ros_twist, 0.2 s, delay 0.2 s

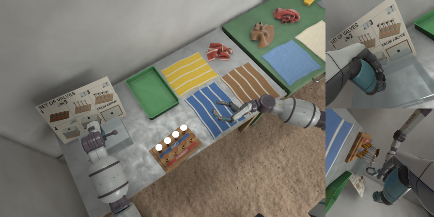R 798 -222 174, 88 47 -1, -47 88 0, 41, tips 21 27 153, 30 88 155, 6 89 154. L 1055 378 165, 0 -1 -100, -100 0 0, 24, tips 21 -33 153, 30 -78 155, 6 -78 154. Base. Camera 526 261 1268, 37 -20 -91, -58 -81 -6

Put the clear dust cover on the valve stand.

right_twist: {linear: {x: 0.000, y: 0.000, z: 0.000}, angular: {x: 0.00, y: 0.00, z: 0.00}}
right_gripper: {position: 0.041}
right_thumb: {thumb_x: 0.000, thumb_y: 0.000, thumb_z: 0.000}
right_index: {index_x: 0.000, index_y: 0.000, index_z: 0.000}
right_middle: {middle_x: 0.000, middle_y: 0.000, middle_z: 0.000}
left_twist: {linear: {x: -0.005, y: 0.000, z: 0.032}, angular: {x: 0.00, y: 0.00, z: 0.00}}
left_gripper: {position: 0.009}
left_thumb: {thumb_x: 0.004, thumb_y: -0.015, thumb_z: -0.006}
left_index: {index_x: 0.003, index_y: 0.011, index_z: -0.003}
left_middle: {middle_x: 0.000, middle_y: 0.000, middle_z: 0.000}
cmd_vel: {linear: {x: 0.000, y: 0.000}, angular: {z: 0.00}}
